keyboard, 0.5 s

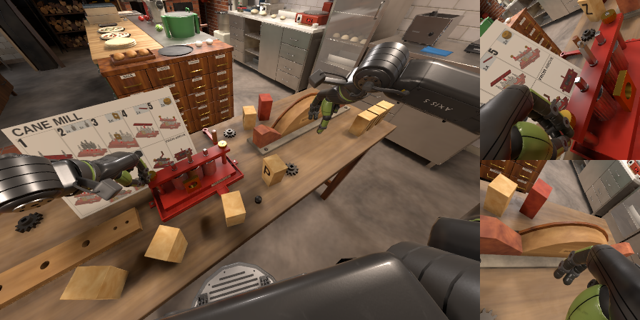R 247 309 429, 0 100 0, 3 0 100, 56, tips 15 11 124, 24 83 126, 6 82 125, -10 40 66, -21 39 59. L -271 373 246, 1 99 11, -17 12 -98, 0, tips 15 -44 123, 24 -51 125, 6 -52 126, -10 -42 59, -21 -41 53. Base. Camera 1315, 0 75 66, 100 0 0

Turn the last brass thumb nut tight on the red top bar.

R> a2 w1 x1 L> d2 f2 w38 index 0 -1 0 ring 0 1 1 little 0 1 1 B 0 0 0.1
